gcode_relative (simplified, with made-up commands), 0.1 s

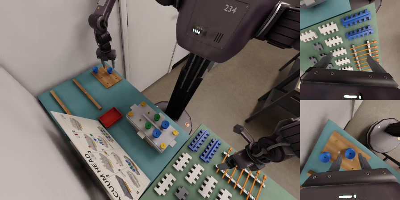R 210 -501 76, 0 0 -100, -49 87 0, 52. L 401 329 183, 0 0 -100, -82 57 0, 110. Base. Camera 690 57 740, -51 -23 -83, -53 84 9

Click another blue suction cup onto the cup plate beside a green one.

T1 G91 G1 X-0.2 Y0.2 Z-2.8
